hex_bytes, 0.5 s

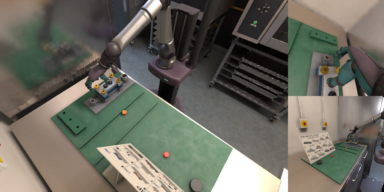R -241 674 575, -2 100 -2, -91 -3 -41, 74, tips 15 1 124, 24 90 125, 6 90 125, -10 41 61, -22 40 55. Base. Camera 817, 2 79 61, 100 -2 0

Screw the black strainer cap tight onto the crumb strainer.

E705AC83F78C81B5884377FD8118018057ED80D7FC7EF80380180081C802801827800800800
